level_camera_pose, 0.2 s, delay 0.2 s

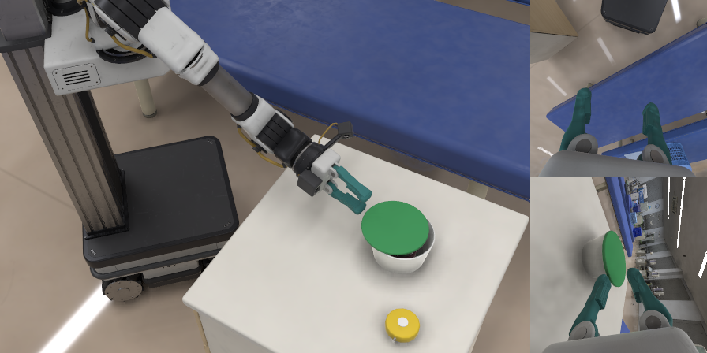R 96 808 657, 73 24 -64, 18 -97 -15, 24. L -31 733 1261, 0 100 0, -21 0 98, 72. Camera 887, -5 75 66, 100 7 0
R524702414573524436518403485024 L492683565500600500479500598072

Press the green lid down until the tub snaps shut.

R524702414573524436518403484024
